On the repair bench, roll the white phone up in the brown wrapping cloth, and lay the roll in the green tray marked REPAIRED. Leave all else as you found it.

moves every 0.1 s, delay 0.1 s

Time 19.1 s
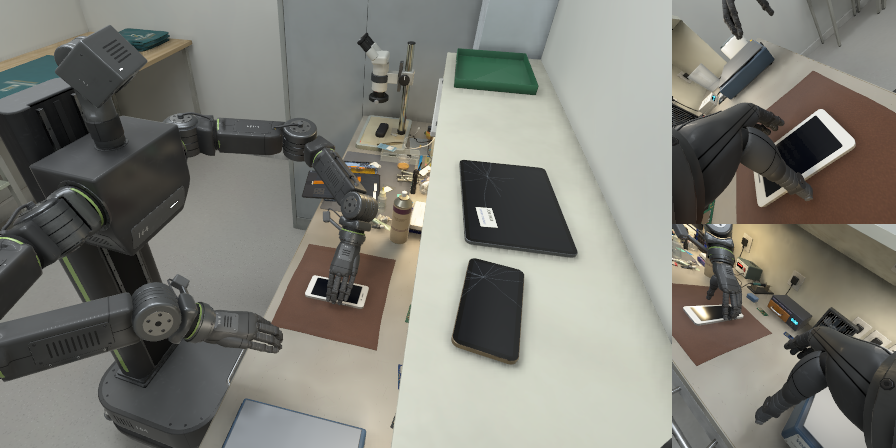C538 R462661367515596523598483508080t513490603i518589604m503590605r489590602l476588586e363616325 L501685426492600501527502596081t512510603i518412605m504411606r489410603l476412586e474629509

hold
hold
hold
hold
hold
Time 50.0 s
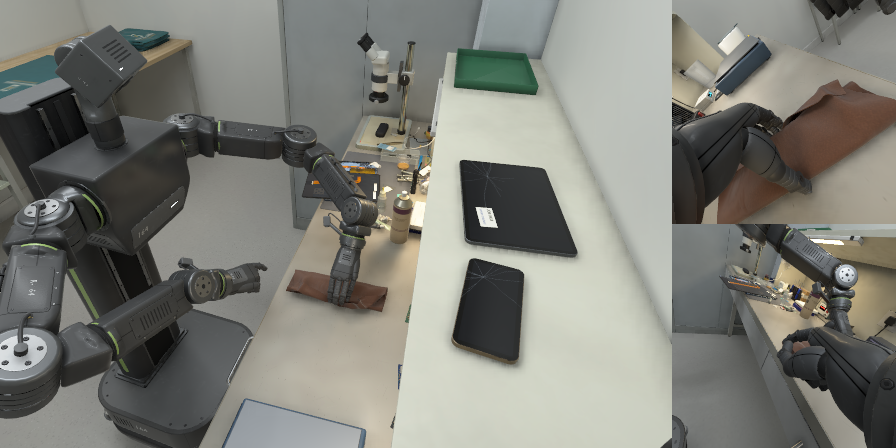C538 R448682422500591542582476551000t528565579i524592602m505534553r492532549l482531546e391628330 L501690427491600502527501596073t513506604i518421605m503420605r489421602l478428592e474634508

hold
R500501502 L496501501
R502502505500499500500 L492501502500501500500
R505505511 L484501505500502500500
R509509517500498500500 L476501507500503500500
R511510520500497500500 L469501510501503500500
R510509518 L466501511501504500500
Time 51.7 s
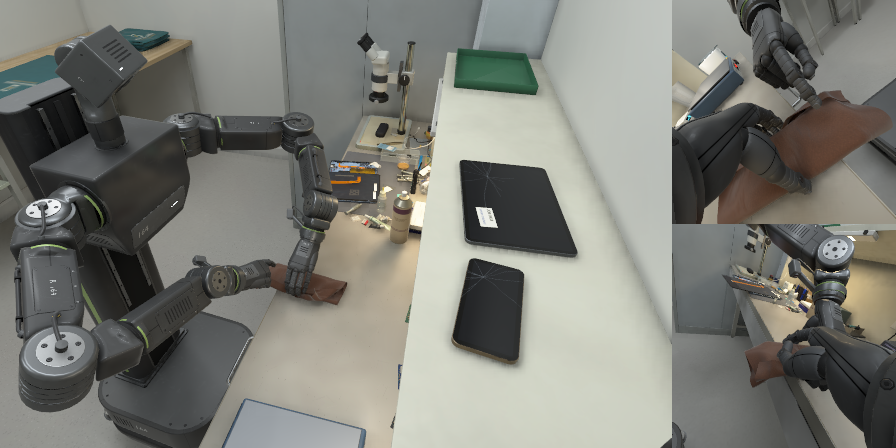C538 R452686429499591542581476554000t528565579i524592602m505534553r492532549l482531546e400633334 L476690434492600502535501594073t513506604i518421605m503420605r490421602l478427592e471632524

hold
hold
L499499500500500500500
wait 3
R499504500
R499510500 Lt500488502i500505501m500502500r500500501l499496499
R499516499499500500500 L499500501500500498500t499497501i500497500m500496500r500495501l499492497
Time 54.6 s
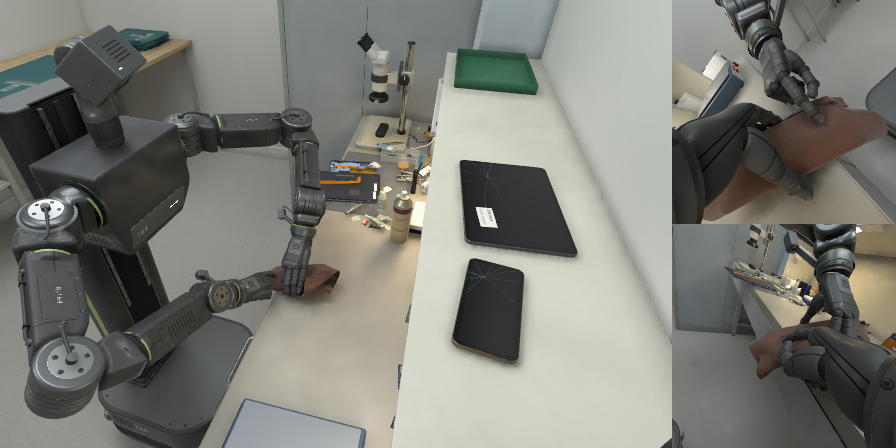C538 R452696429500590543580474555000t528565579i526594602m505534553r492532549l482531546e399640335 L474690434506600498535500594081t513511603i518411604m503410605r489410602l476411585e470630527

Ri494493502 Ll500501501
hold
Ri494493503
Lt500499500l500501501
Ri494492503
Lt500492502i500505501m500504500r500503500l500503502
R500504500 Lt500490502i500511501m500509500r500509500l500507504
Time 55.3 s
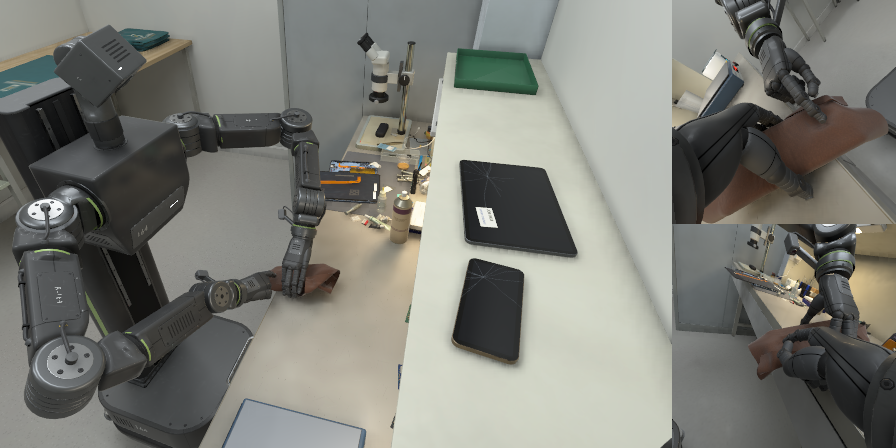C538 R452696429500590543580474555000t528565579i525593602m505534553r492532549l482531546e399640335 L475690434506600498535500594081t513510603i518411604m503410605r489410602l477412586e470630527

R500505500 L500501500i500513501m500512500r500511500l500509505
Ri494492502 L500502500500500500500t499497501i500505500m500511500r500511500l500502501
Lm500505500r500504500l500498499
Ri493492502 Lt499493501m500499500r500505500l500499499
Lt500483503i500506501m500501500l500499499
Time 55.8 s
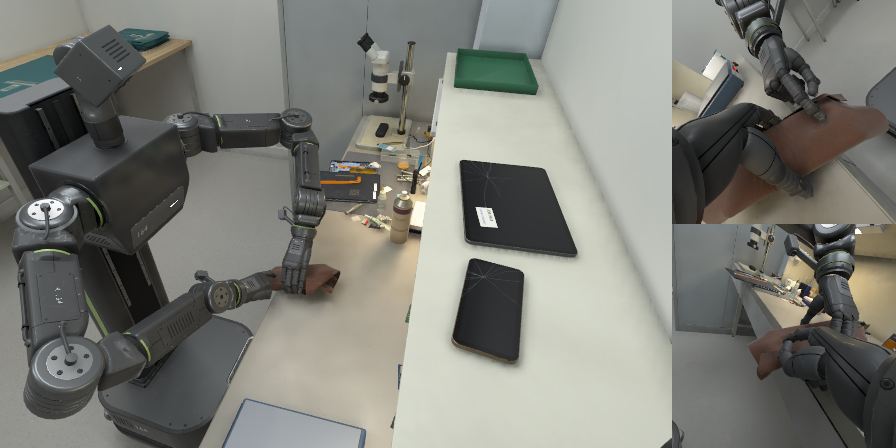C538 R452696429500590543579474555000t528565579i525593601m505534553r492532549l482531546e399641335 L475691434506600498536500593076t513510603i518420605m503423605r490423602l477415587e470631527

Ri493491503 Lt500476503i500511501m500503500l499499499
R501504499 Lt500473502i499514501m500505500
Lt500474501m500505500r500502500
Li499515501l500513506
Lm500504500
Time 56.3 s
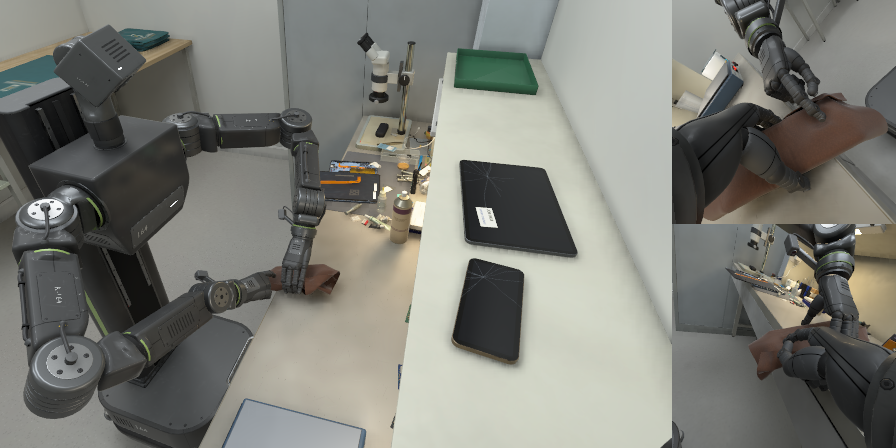C538 R452696429500590543579474555000t528565579i524592602m505534553r492532549l482531546e399641335 L475691435506600498536500593069t513503604i518419605m503425605r490425602l476413586e470631527

Lt500475501i500516501l501513505
Lr500503500l500497499
Lt499473500l501511504
Ll500503502
Lr500503500l500502501
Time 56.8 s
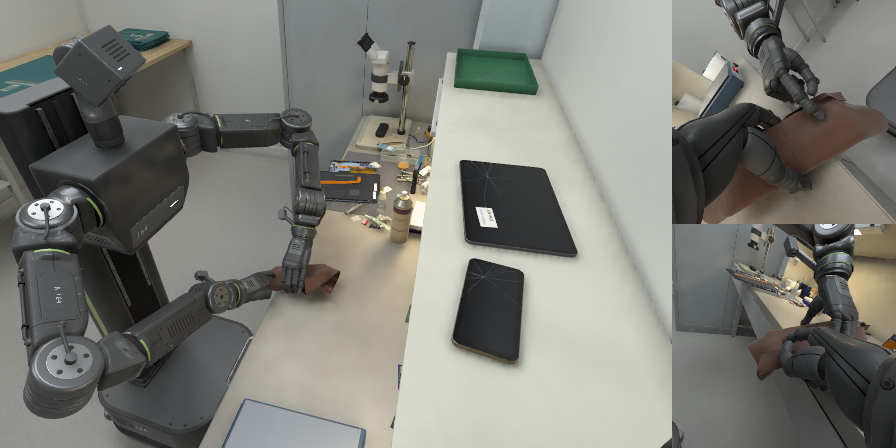C538 R452696429500590543579473555000t528565579i524592602m505534553r492532549l482531546e399640335 L475691434507600497536500593069t515505604i517421605m503426605r489428602l477415587e470631527

L500500500i500515500m500504499r500503500l500502501
Ll499502501
Ri493493503 Lt499473500l499502501
Li500516500
R501503499
R501498498i493493502 Lm501504500
R501489495497502503500 L501498499t499473500
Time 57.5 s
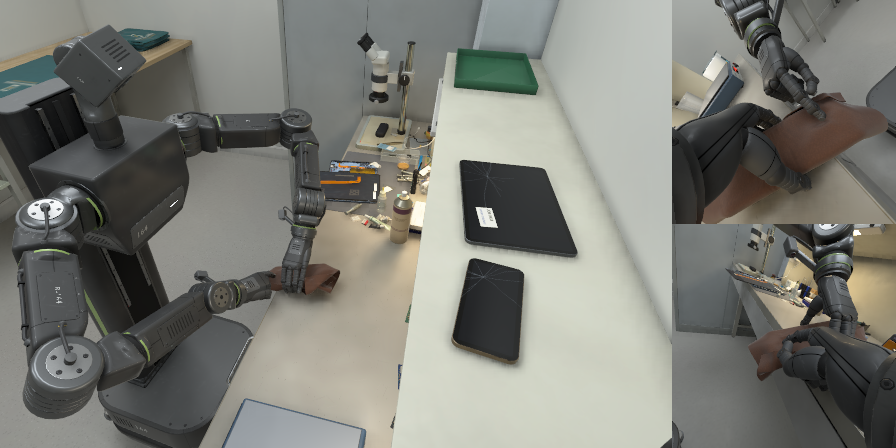C538 R452696429500590543579473555000t528565579i524591603m505534553r492532549l482531546e399640335 L475691435507600497536500593067t514503604i517421605m503427605r489428602l477414587e470631528

R501477490497504504500i493494501 L504494499
R501466480497507505500i495496501 L507487499501499501500m500504500
R502458467498510505500i498499500 L511480499501498502500
R502457459498511505500i504505499 L516471499501495504500t498474499i500517500
R503461457499512504500i505506498 L523460500502492506500t498477500i500516501l500502501e503483494
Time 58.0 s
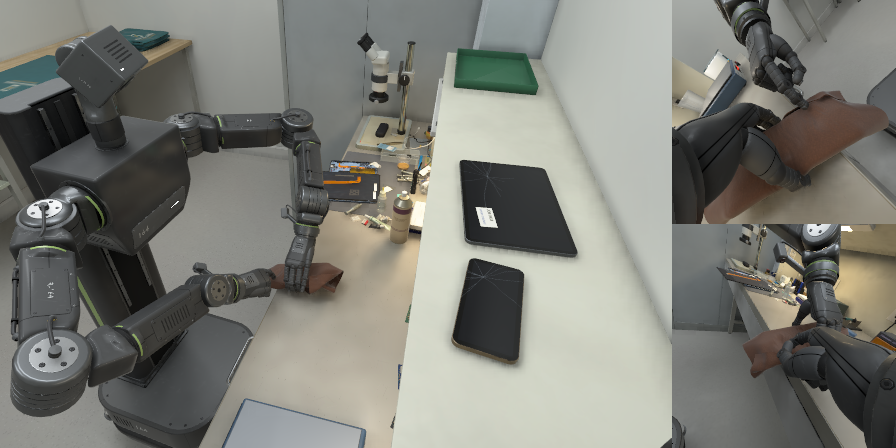C538 R453687424499591541583479551000t528565579i518586604m505534553r492532549l482531546e397632332 L477688434506600498535500594064t515501604i517421605m503428605r489428602l477415587e470630527

R502469463500510504500i505505498 L530450502502488508500t498479500i500515501e503479496
R502478472500508503500i503502499 L534443505503485510500t498481501i500514501m500503500r500502500e501476497
R501487482500505502500 L535439512502482510500t498482501i500513501e499475502
R500493491e494491499 L534439521502479509500e495475512
L530442532501477507500t498480500i501514500e490476522
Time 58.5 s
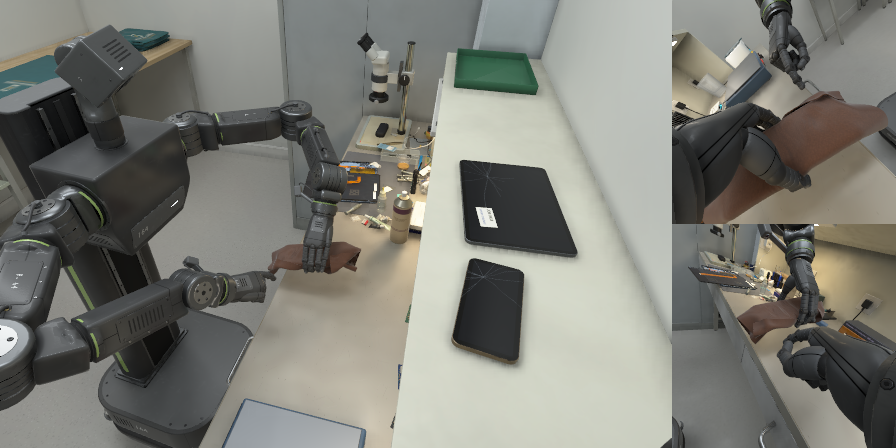C538 R454676410499591540590483540000t528565579i524592602m505534553r492532549l482531546e386621328 L488670435495600501520500598065t515502604i517421605m503428605r489428602l477415587e471622526

L525447540501475505500t498479500e486477529
L520451547500474503500i500515500e481479536
L517455550500474502500t498480500i500514500
L516458552500474501500t498482501i500513501
L516461553500474501500t498484501i500512501m500502500
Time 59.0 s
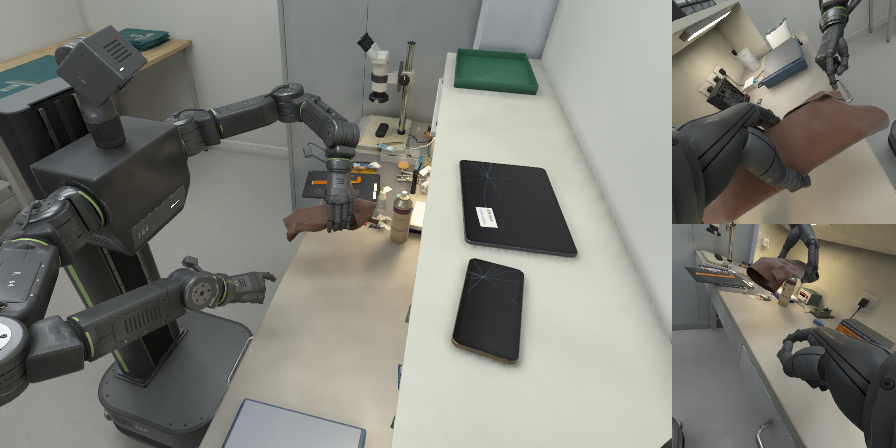C538 R454675409500591540591483539000t528565579i524592602m505534553r492532549l482531546e385620328 L498650450488599498488500599064t515501604i517421604m503428605r489428602l477415587e465613538

L516465555500474501500t498485501i500511501
L517469557500474501500
L518474560500474501500t498483501i500513501e474496530
L520479562500474501500t498482501
L521485564500474501500
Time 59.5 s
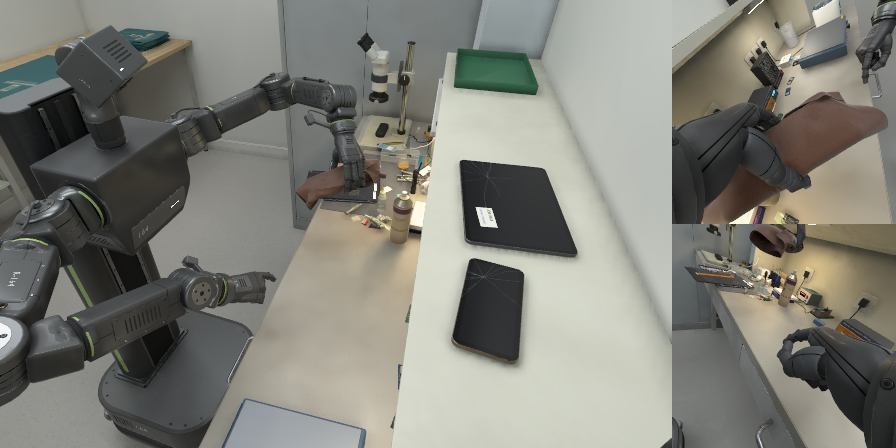C538 R454675409500591540591483539000t528565579i524592602m505534553r492532549l482531546e385620328 L504637471488599494454500589065t515502604i517421605m503428605r489428602l477415588e455611551

L522490566500474501500t499480500i500514500m500503499
L523495568500473501500
L523497570499473501500
L523498570499473501500t498482501i500513501
L523498570500474500500t498484501i500512501m500502500
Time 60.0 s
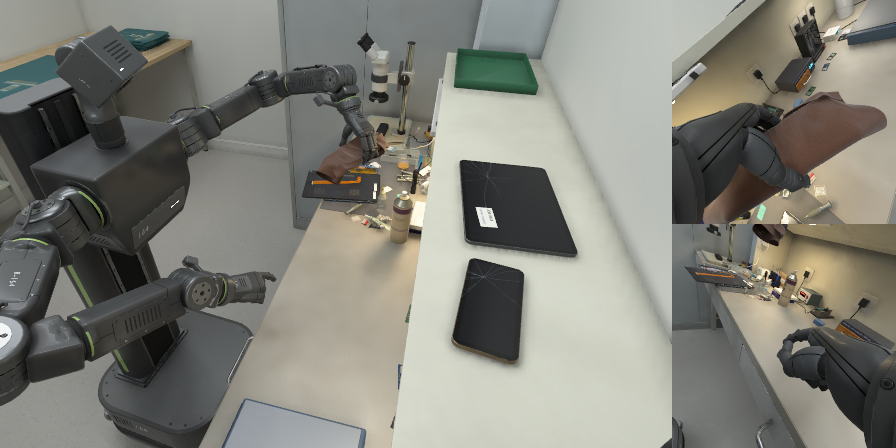C538 R454675409500592540591483539000t528565579i524592602m505534553r492532549l482531546e385620328 L513633496489599488426500567064t515501604i517421604m503428605r489428602l477415588e445613561

L522498566500475500500t498485501i500511501
L520499559500478500500
L516499547500482500500t499483501i500513501
L511499534501487500500t499482501
L507499521501492500500e497496501
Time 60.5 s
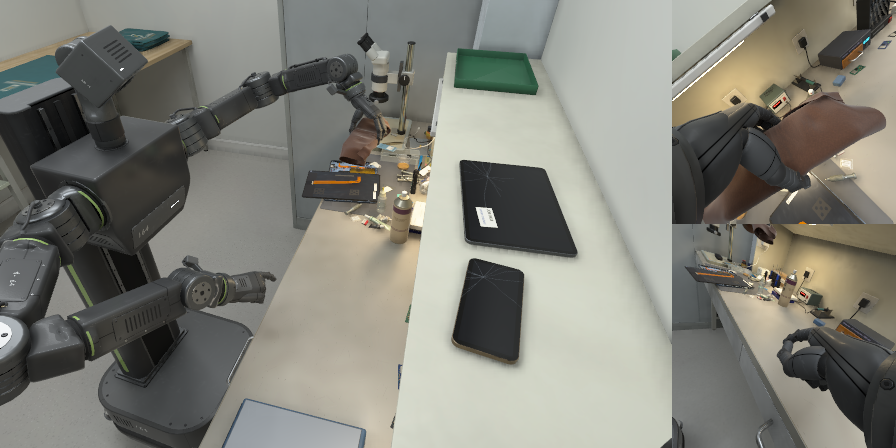C538 R454675409500592540591483539000t528565579i524592602m505534553r492532549l482531546e385620328 L522633521493598484409500541064t515502604i517421605m503428605r489428602l477415588e440616565

Lt499481501e500497500
Lt499480500i500514500
L499498501m501503499
hold
Lt498482501i500513501m500503500
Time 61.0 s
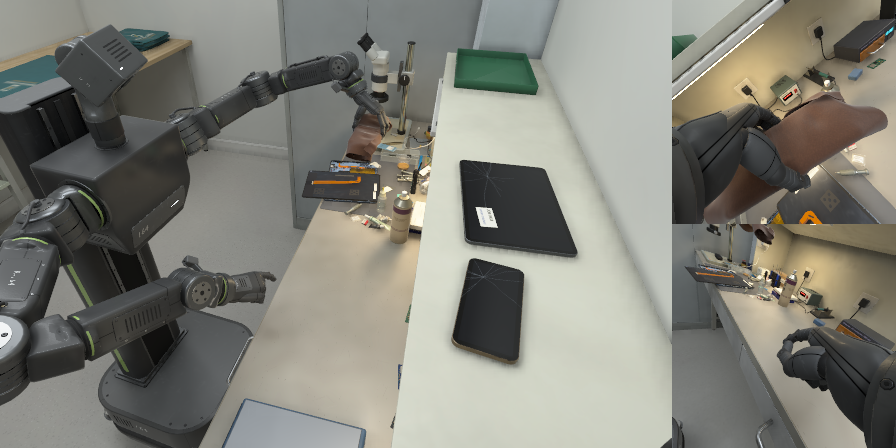C538 R454675409500592540591483539000t528565579i524592602m505534553r492532549l482531546e385620328 L524633527494599484406500534064t515501604i517421605m503428605r489428602l477415588e439616566

Lt498484501i500512501m500502500
Lt498485501i500511501m500501500
hold
L497498498t498483501i500513501m500502500
L497497498t499482501
Lt499481501
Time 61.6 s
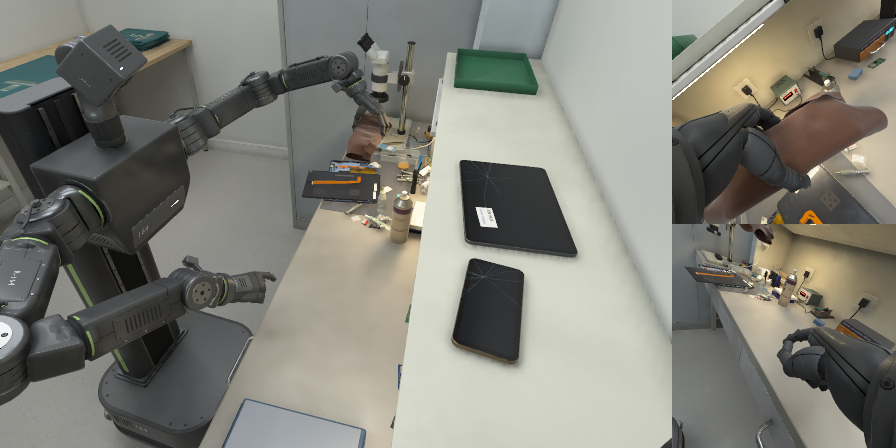C538 R454675409500592540591483539000t528565579i524592602m505534553r492532549l482531546e385620328 L524633527494599484406499534065t515502604i517421605m503428605r489428602l477415588e439616566

hold
Lt499480500i500514500m500503499
hold
hold
Lt498482501i501513501
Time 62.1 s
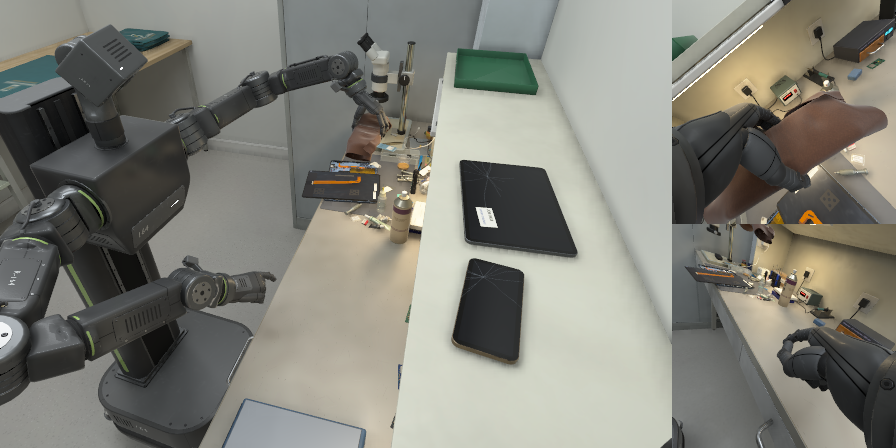C538 R454675409500592540591483539000t528565579i524592602m505534553r492532549l482531546e385620328 L524633526494599484406500534064t515501604i517421604m503428605r489428602l477415588e439616566

Lt498484501i501512501m501502500
R499498500 L499497499t498486501i500511501m501501500
R499495500e500496500 L499494499t498485501i500511501e501494499
R499490500e500491500 L499489499t498483501i500512501m500502500e500489500
R499484499e500485500 L499483500t498482501i500513501e500483500
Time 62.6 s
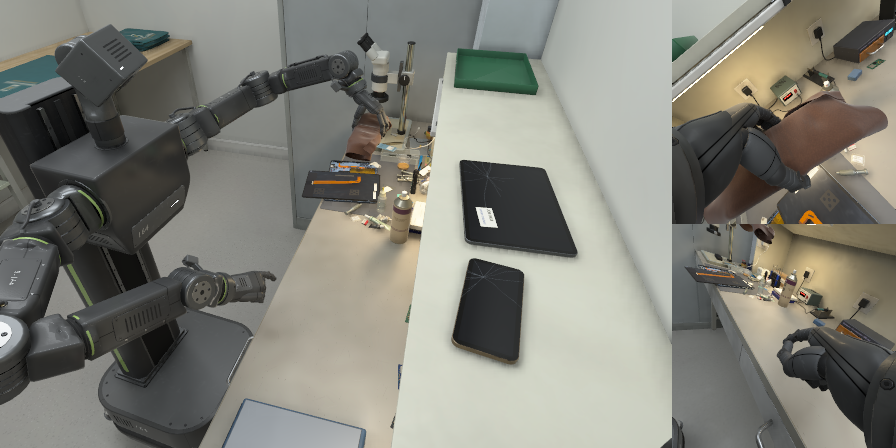C538 R454675409499592540591483539000t528565579i524592602m505534553r492532549l482531546e385619328 L524632526494599484406499534065t515502604i517421605m503428605r489428602l477415588e439615566

R499478499e500478500 L498477500t499481501m500503500e500478500
R499473499e500473500 L498472500e501474499
R499467500e500470500 L498466499t499480500i500514500e502472498
R499468500e500471500 L499466499e502472498
R499469500e500472500 L499468499e502472499
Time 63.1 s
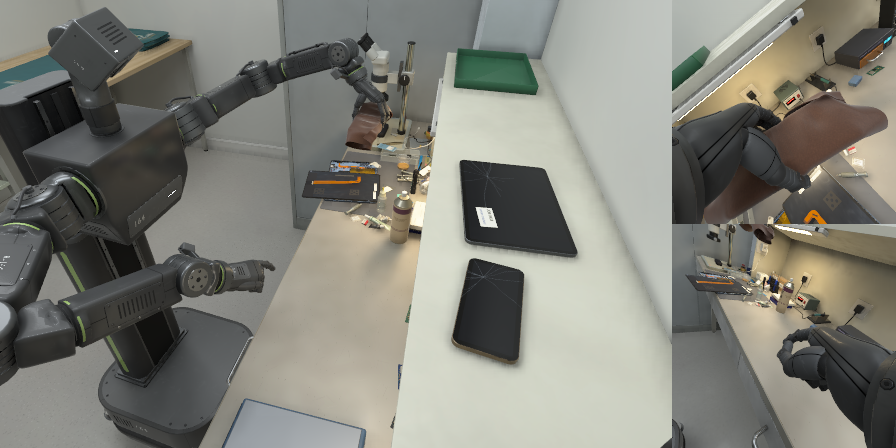C538 R454665409500592540591483539000t528565579i524592602m505534553r492532549l482531546e385611328 L524623526494599484406500534064t515501604i517421605m503428605r489428602l477415588e439607566

R498470499e500471500 L499469499t498482501i500513501e501471499
R498470500e500470500 L499469499t498483501m500502500e501470500
R498469500e501469500 L498468500t498485501i500512501e500469500
R499468500e501468500 L498466500e501468499
R499471500e501470500 L498469500t498483501e500470500
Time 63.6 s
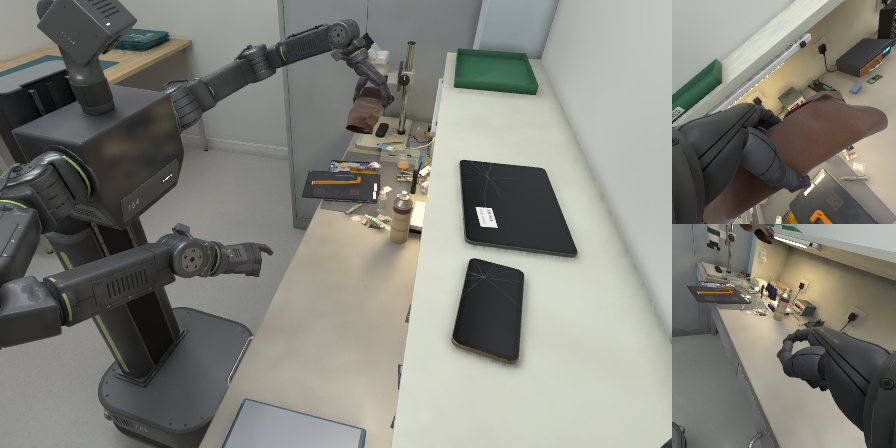C538 R454653409500592540591483539000t528565579i524592602m505534553r492532549l482531546e385600328 L524611526494599484406500534064t515502604i517421605m503428605r489428602l477415588e440596566

R499471499e501470500 L499469499t499482501e501470499
R499470499e501470500 L499469499i500513501e501470499
R499468499e500470500 L499467499e501469499
R499469500e501470500 L498469499t499481500e501470500
R498470500e501470500 L498468499t499480500i500514500m500503499e500469500
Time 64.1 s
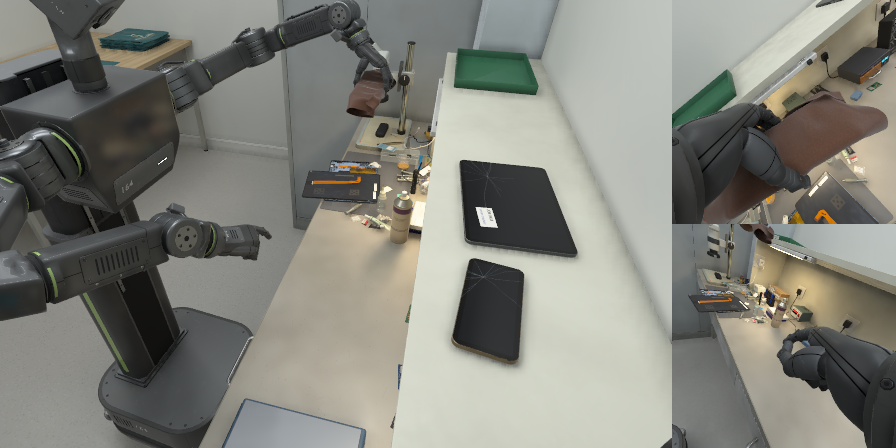C538 R454642409500592540591483539000t528565579i524592602m505534553r492532549l482531546e385588328 L524599526494599484406500534064t515502604i517421605m503428605r489428602l477415588e440584566

R498468500e501468500 L498467500e501468499
R499469500e501469500 L499468500e501469499
R499469499e501470500 L499469500t498482501i500513501e501470499
R499470499e501470500 L498468499t498484501i500512501m500502500e501470499
R498470499e501470500 L498469499t498485501e501470500
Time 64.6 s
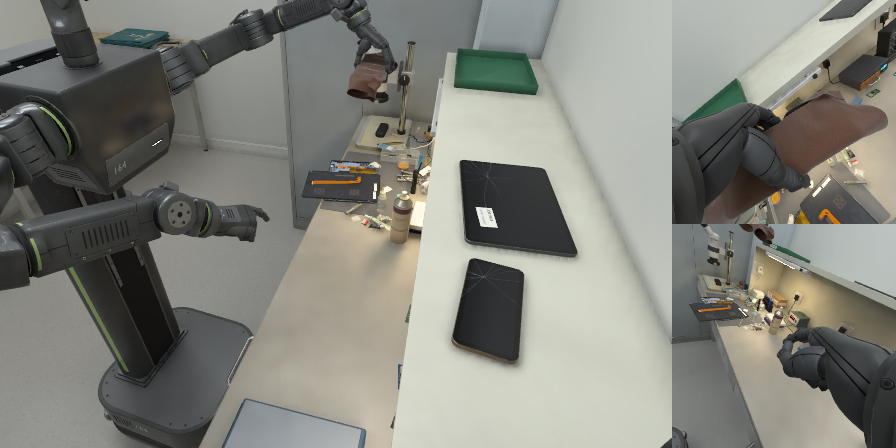C538 R454630409500592540591483539000t528565579i524592602m505534553r492532549l482531546e385577328 L524588526494599484406500534064t515501604i517421605m503428605r489428602l477415588e440573566

R498469500e501469500 L498467499e501469499
R498470500e501470500 L498469499t498483501e501469500
R499469500e501469500 L498467499t499482501i500513501e501468499
R499471500e501471500 L498470499e501470499
R499473500e501473500 L499472500e501473499
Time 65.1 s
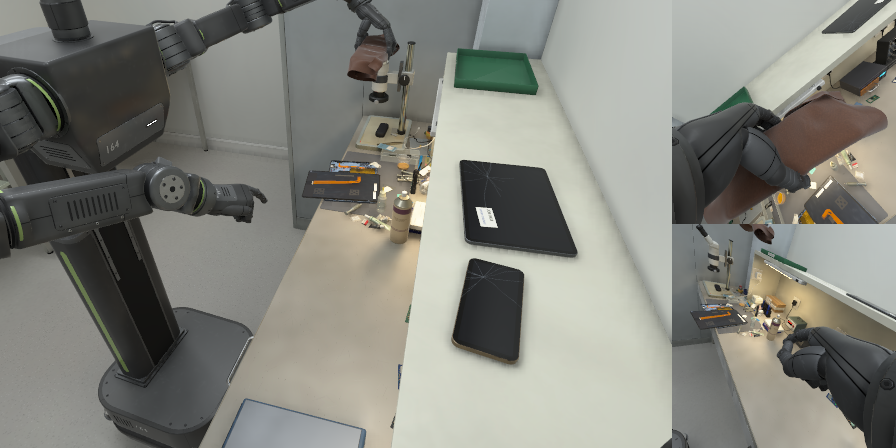C538 R454618409500592540591483539000t528565579i524592602m505534553r492532549l482531546e385565328 L524576526494599484406499534064t515502604i517421605m503428605r489428602l477415588e439561566

R498477499e501476500 L499475500t499480500e500475500
R498481499e502478500 L499480500i500514500e500476500
R498486499e502484500 L498485499e500482500
Re501491500 Lt498482501i500513501
Lt498484501
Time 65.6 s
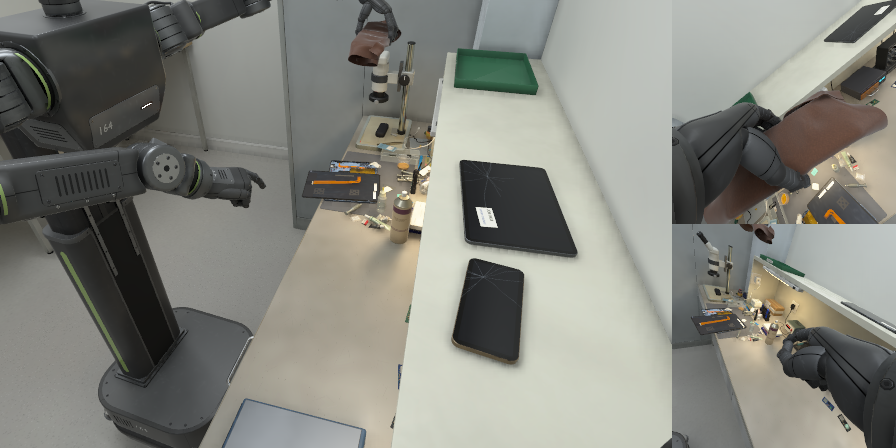C538 R454611409500592540591483539000t528565579i524592602m505534553r492532549l482531546e385556328 L524568526494599484406500534064t515501604i517421605m503428605r489428602l477415588e439551566

Lt498485501i501512501
R499499500 Lt498483501
Lt499480500i500514500
Lm501503499
hold
Lt498483501i500513501m500502500
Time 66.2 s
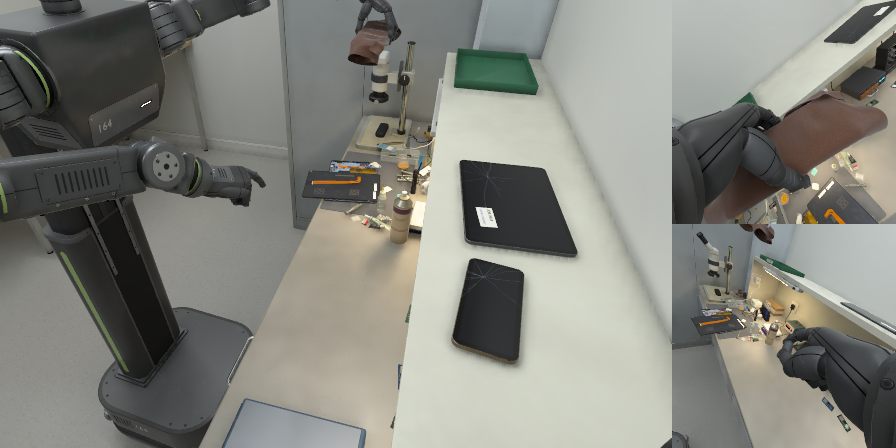C538 R454610409500592540591483539000t528565579i524592602m505534553r492532549l482531546e385555328 L524568526494599484406500534064t515501604i517421605m503428605r489428602l477415588e439550566

Lt498485501i500512501
Lt498486501i500511501m500501500 B501501500
Lt498485501 B502503500
Lt499482501i500513501m500502500 B503504500
Lt499481501m500503500 B504505500
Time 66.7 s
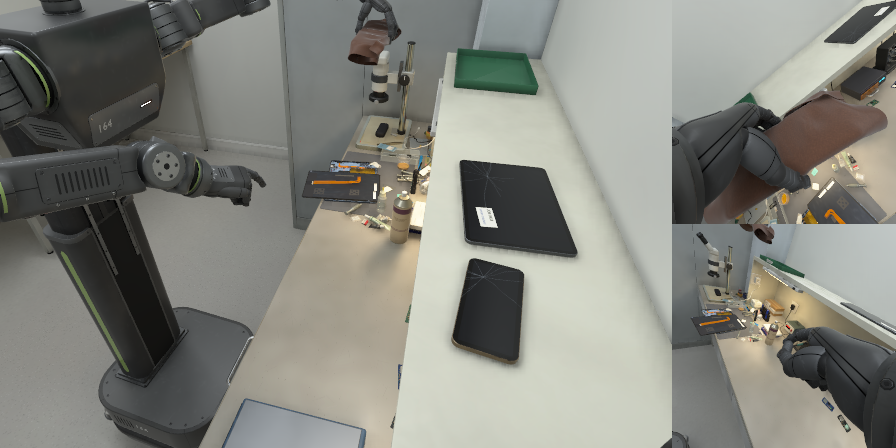C538 R454610409500592540591483539000t528565579i524592602m505534553r492532549l482531546e386555328 L524568526494599484406500534065t515502604i517421605m503428605r489428602l477415588e440550566

B505506500
Lt499480500i500514500 B506508500
B506508500
B507508500
Lt498483501i500513501 B507508500
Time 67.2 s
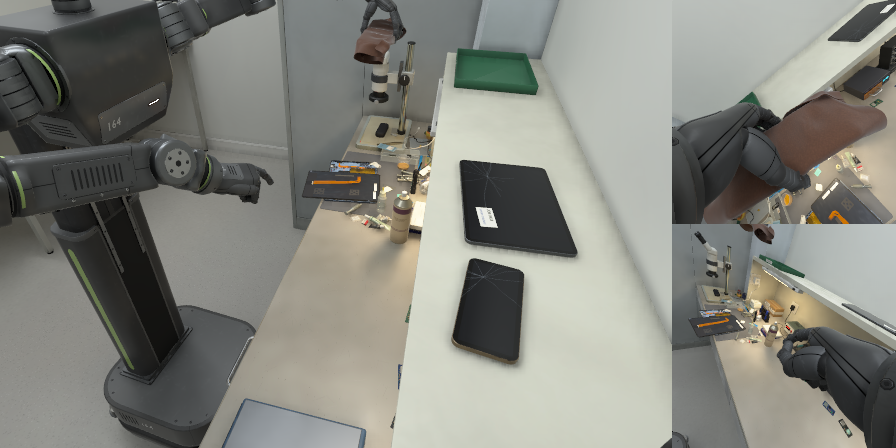C538 R458610412500592540591483539000t528565579i524592602m505534553r492532549l482531546e389555330 L528568529494599484406499534064t515501604i517421605m503428605r489428602l477416588e443550569

Lt498485501i500512501m500502500 B507509500
Lt498486501i500511501m500501500 B506509500
B506508500
Lt499483501i500512501m500502500 B506507500
Lt499482500i500513500 B505506500
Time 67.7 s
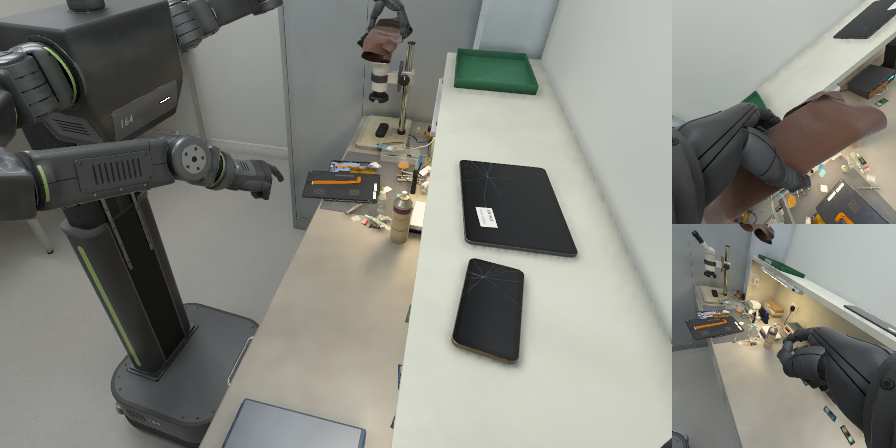C538 R463610415499592540591483539000t528565579i524592602m505534553r492532549l482531546e394555333 L532568532494599484406499534065t515502604i517421605m503428606r489428602l477416588e448550572

Lt499481500 B504506500
B503505500
Lt498484501i500512501 B503504500
Lt498486501i501511501r501501500
Lt498488501m501501499
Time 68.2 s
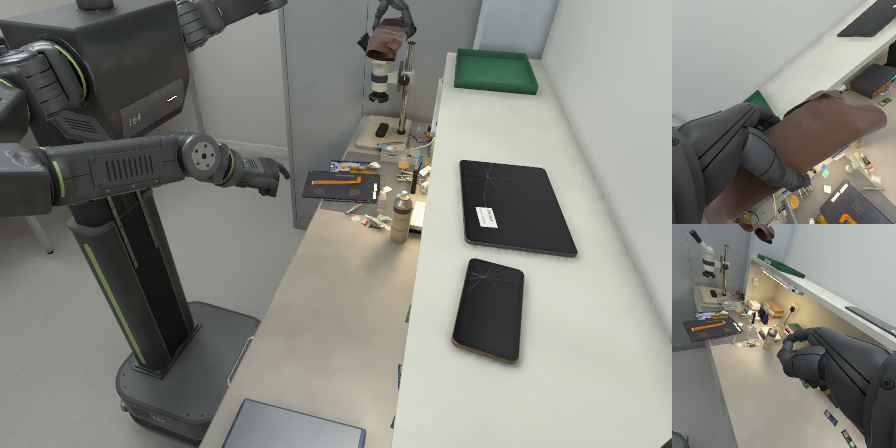C538 R465610417500592540591483539000t528565579i524592602m505534553r492532549l482531546e397555335 L535568534494599484406499534064t515501604i517421604m503428606r489428602l477416588e450550574

Lt498487501 B501501500
Lt498485501m500502500r500501500
Lt498484501i500512501m500502500 B503503500
Lt498483501 B504505500
B505507500
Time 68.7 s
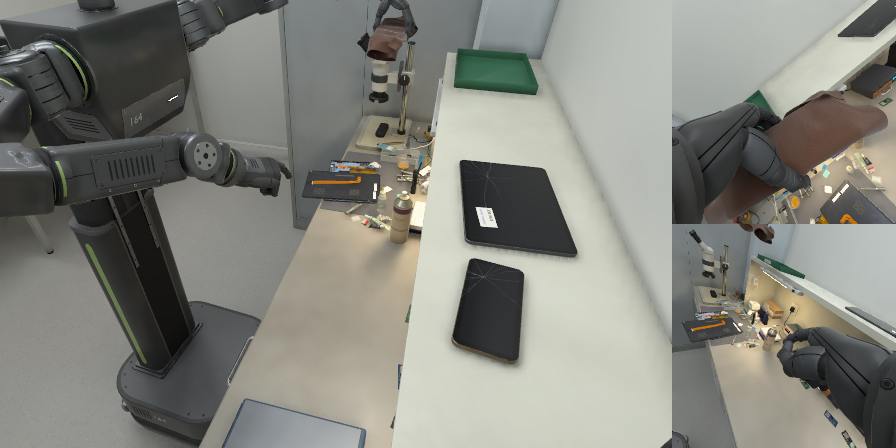C538 R466610417500592540591483539000t528565579i524592602m505534553r492532549l482531546e397555336 L536568534494599484406500534064t515502604i518421605m503428605r490428602l477415588e451550574

B505507500
Lt499482501i500513501 B506507500
B506508500
Lm500503500 B506508500
Lt499481500 B506509500
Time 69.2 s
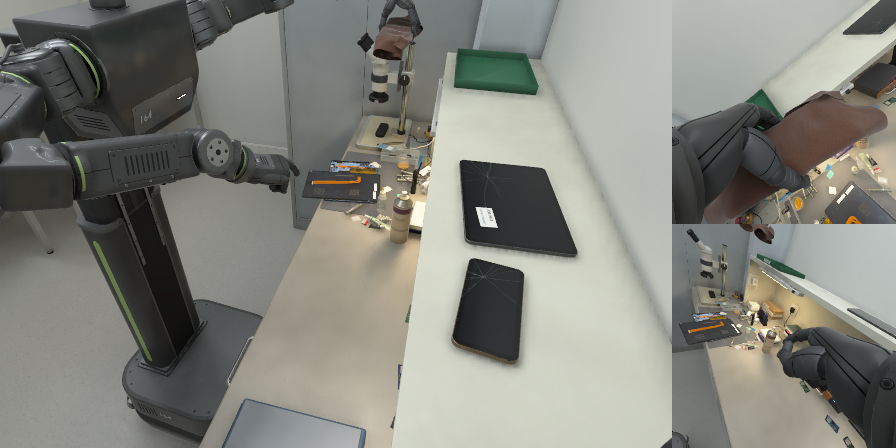C538 R470610420500592540591483539000t528565579i524592602m505534553r492532549l482531546e401555338 L540568537494599484406500534064t515502604i518421605m503428605r490428602l477415588e455550577

Li500514500 B507508500
B507508500
Lt499483500i500513500 B506508500
Lt498485501i500512501m500502500 B505507500
Lt498487501i500511501 B505506500
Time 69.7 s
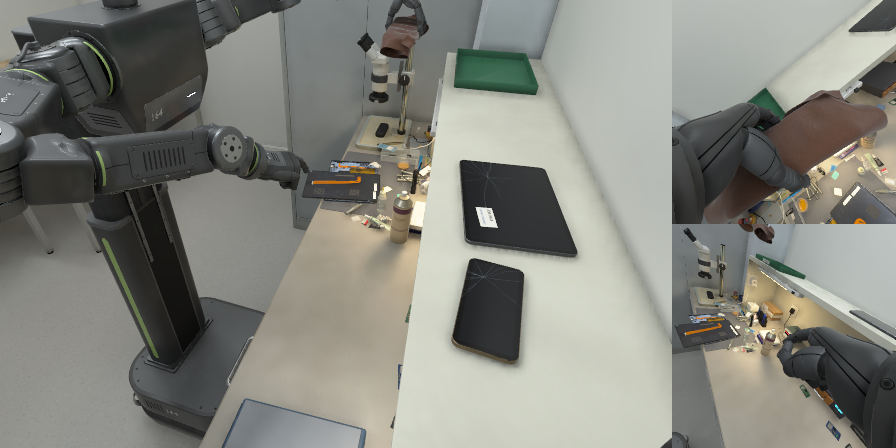C538 R475610423499592540591483539000t528565579i524592602m505534553r492532549l482531546e406555341 L545568540494599484406499534064t515501604i518421604m503428606r489428602l477415588e460550580

Lt498488501i500510501m500501500r500501500 B504505500
Lt498487501i500511501 B503504500
Lt499484501i500512501 B502503500
Lt499483500m500502499
Lt499482500i500513500m500503499
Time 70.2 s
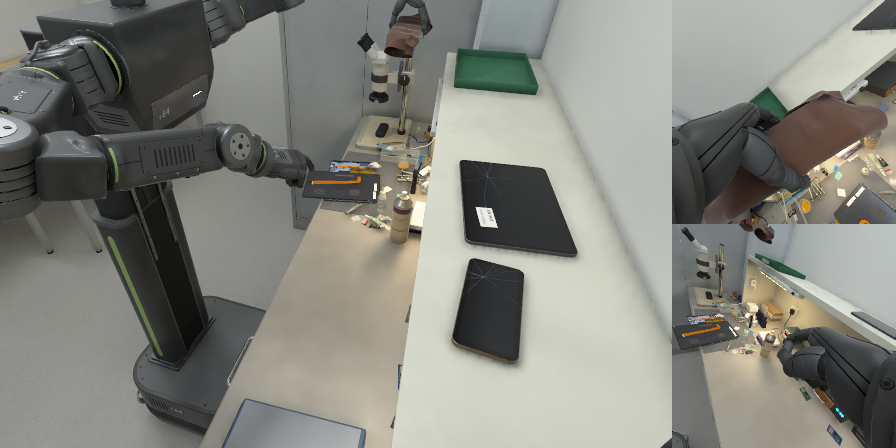C538 R477610425500592540591483539000t528565579i524592602m505534553r492532549l482531546e408555343 L547568542494599484406500534065t515502604i518421605m503428606r489428602l477416588e462550581

B501501500
Lt498484501i500513501m500502500 B502503500
Lt498486501i500511501 B503504500
Lt498488501m500501500 B504505500
Lt498486501 B505506500
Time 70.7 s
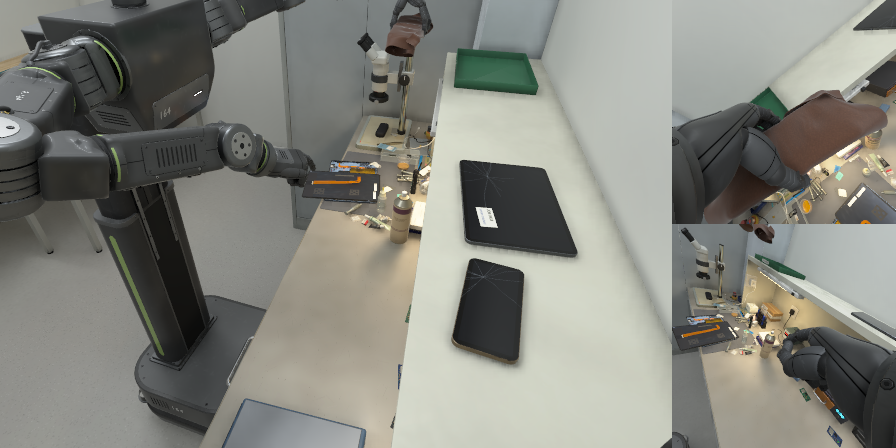C538 R478610425500592540591483539000t528565579i524592602m505534553r492532549l482531546e409555344 L548568542494599484406500534064t515501604i518421605m503428605r489428602l477416588e463550582

Lt499484501i500512501m500502500 B506508500
Lt499483501i500513501 B506508500
B507508500
Lt499482500 B507508500
Lm500503499 B507509500
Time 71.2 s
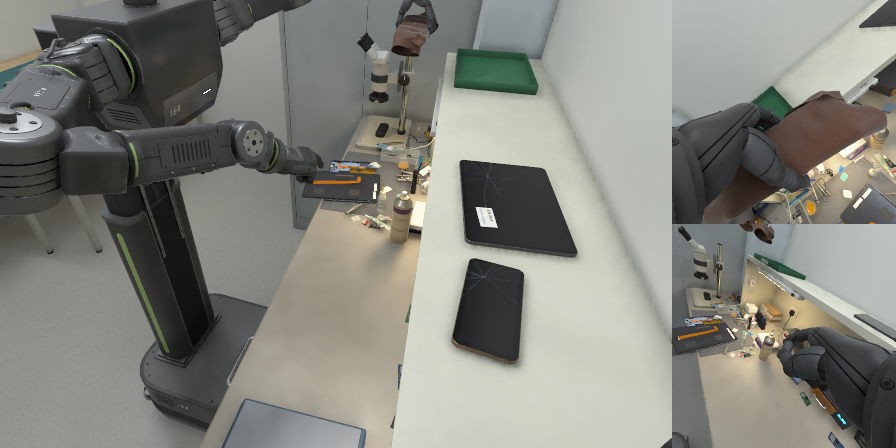C538 R482610428500592540591483539000t528565579i524592602m505534553r492532549l482531546e413555346 L552568545494599484406499534064t515502604i518421605m503428606r489428602l477416588e467550585

B506509500
Lt499484501 B506508500
Lt498485501i500512501m500502500 B506507501
B505506501
B504505500
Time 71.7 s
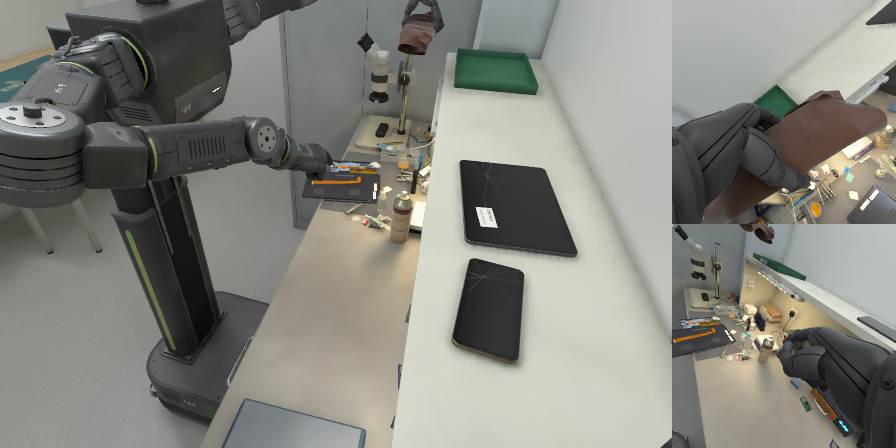C538 R487610431499592540591483539000t528565579i524592602m505534553r492532549l482531546e418555349 L556568548494599484406500534064t515501604i518421605m503428605r489428602l477416588e472550588

Lt499482500i500513500 B503504499
Lt499481500i500514500m501503499 B502503500
hold
Lt499483501i500513501m500502500 B501501500
Lt499486501i500511501 B501502500
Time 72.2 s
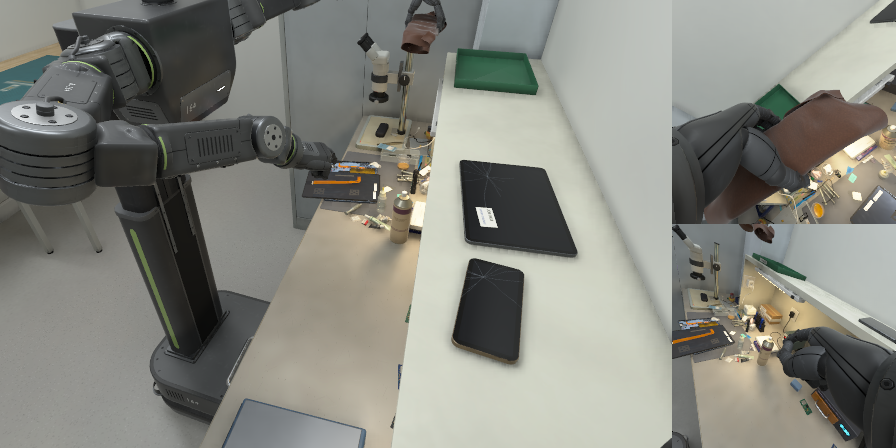C538 R489610432499592540591483539000t528565579i524592602m505534553r492532549l482531546e420555351 L558568549494599484406499534063t515501604i518421604m503428605r489428602l477415588e473550589

Lt498487501m500501500 B502503500
B503504500
Lt499485501 B504505500
Lt499484501i500512501m500502500 B505506500
Lt499483501i500513501 B506507500
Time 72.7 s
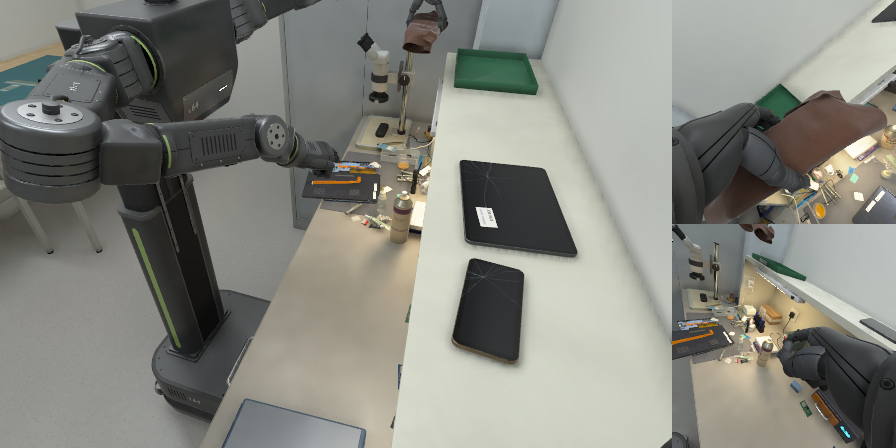C538 R490610433499592540591483539000t528565579i524592602m505534553r492532549l482531546e422555352 L560568550494599484406500534065t514502604i518421605m503428605r489428602l477416588e475550590

B506507500
B506508500
Lt499482500m500503499 B506508500
B507509500
B507508500
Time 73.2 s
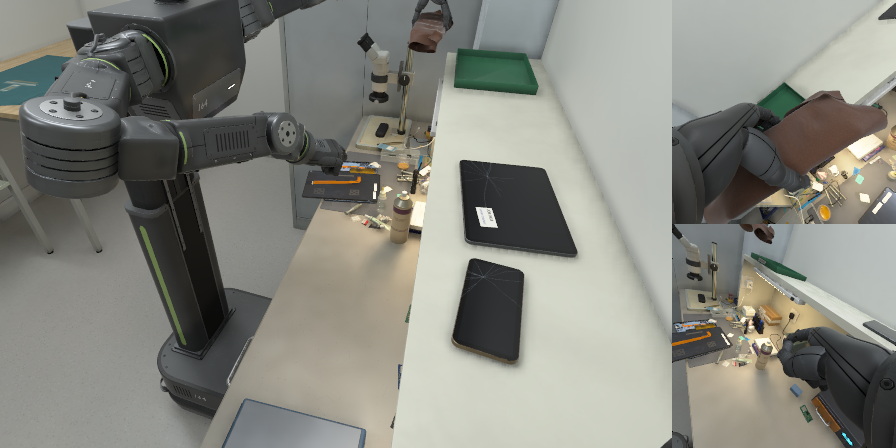C538 R494610436499592540591483539000t528565579i524592602m505534553r492532549l482531546e426555354 L564568553494599484406500534064t514501604i518421605m503428605r489428602l477416588e479550593

Lt499484501m500502500 B507508500
Lt499485501i500512501 B506508500
Lt499486501 B505507500
Lt499484501 B504506500
Lt499483501i500513501 B504505500
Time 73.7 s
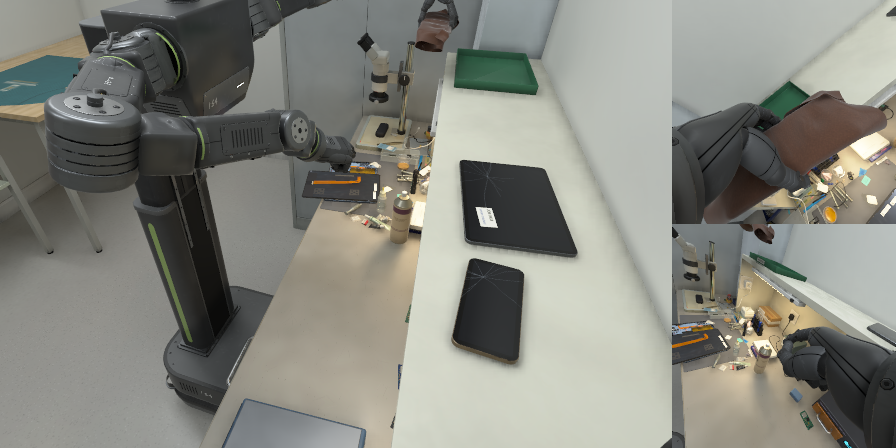C538 R499610439499592540591483539000t528565579i524592602m505534553r492532549l482531546e430555357 L569568556494599484406499534064t515501604i518421605m503428605r489428602l477416588e484550596

Lt499482500 B503504500
Lt499481500i500514500m500503499
B501501500
Lt499483501i500513501
Lt499485501i500512501m500502500 B502502500
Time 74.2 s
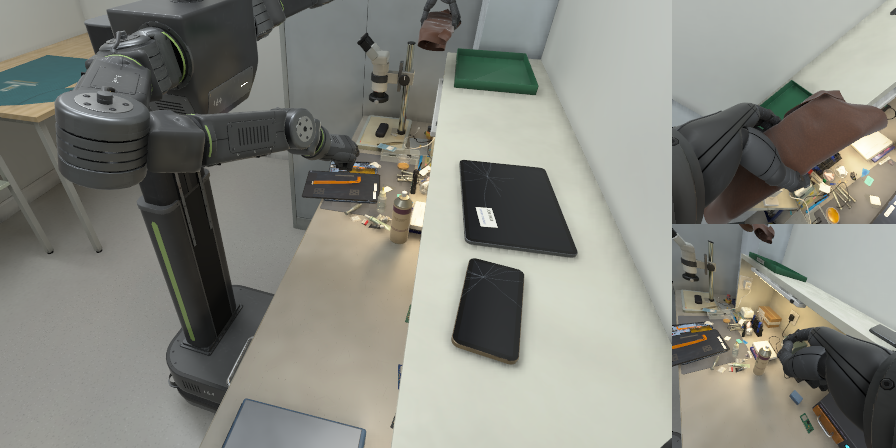C538 R500610440499592540591483539000t528565579i524592602m505534553r492532549l482531546e432555358 L570568557494599484406499534063t515501604i518421604m503428605r489428602l477415588e485550597

Lt498487501i500511501m500501500 B502503500
Lt499485501i500512501 B503505500
Lt499483501i500513501m501502500 B504505500
Lt499482501 B505506500
Lm500503500 B506507500
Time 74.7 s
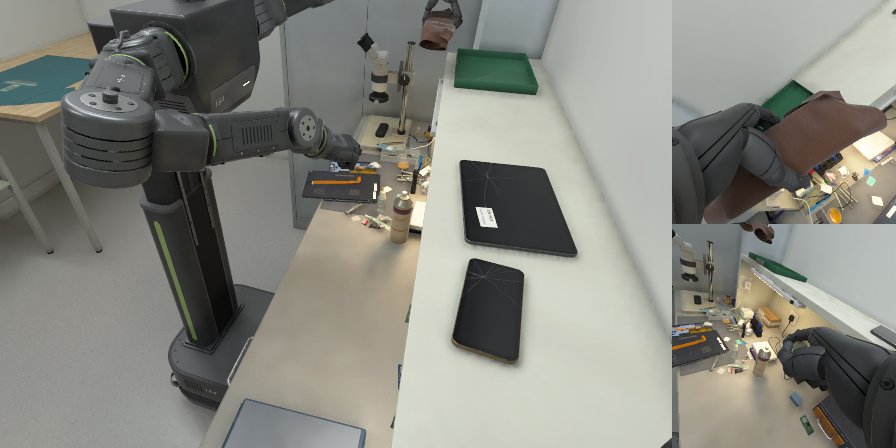C538 R502610441499592540591483539000t528565579i524592602m505534553r492532549l482531546e433555360 L572568558494599484406500534064t514501604i518421605m503428605r489428602l477416588e487550598

Lt499481500i500514500 B506508500
B507508500
B507509500
Lt499484501i500512501m500502500 B507509500
Lt499486501i500511501 B506508500
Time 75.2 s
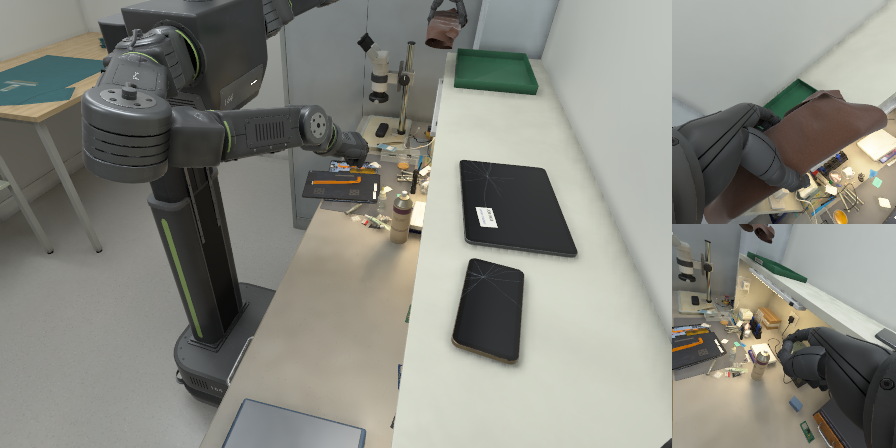C538 R506610444499592540591483539000t528565579i524592602m505534553r492532549l482531546e438555362 L576568561494599484406500534063t515501604i518421604m503428605r489428602l477416588e491550601

Lt498488501m500501500 B506508500
Lt499487501 B505507500
Lt499485501i500512501 B505507500
Lt499483501m500502500 B504505500
Li500513501 B504504500
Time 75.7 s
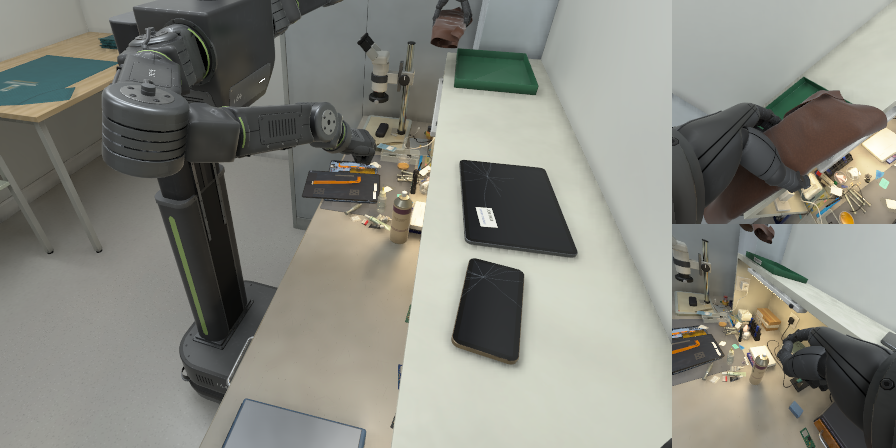C538 R510610447499592540591483539000t528565579i524592602m505534553r492532549l482531546e442555365 L580568564494599484406499534065t514502604i518421605m503428606r489428602l477416588e495550604

Lt499482500m500503499 B502503500
hold
B501501500
Lt499483501 B502502500
Lt499485501i500512501m501502500 B504505500
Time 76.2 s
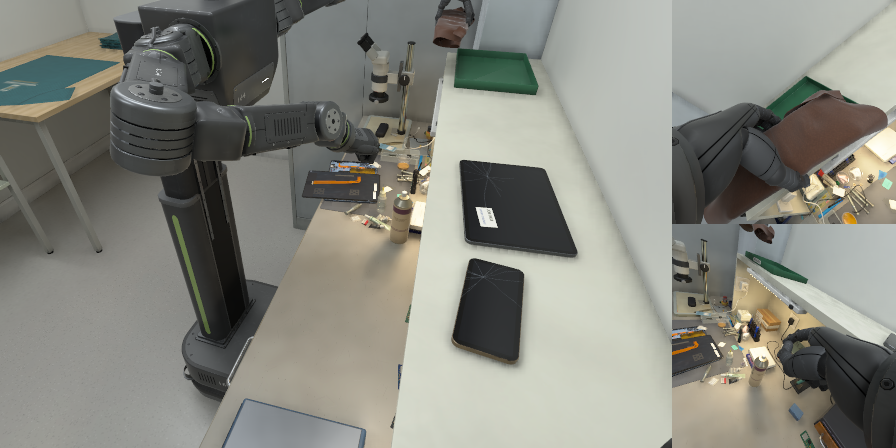C538 R512610448499592540591483539000t528565579i524592602m505534553r492532549l482531546e443555366 L582568565494599484406499534064t515501604i518421605m503428605r489427602l477416588e497550605

B505506500
B505506500
Lt499482501i500513501 B503505500
hold
hold
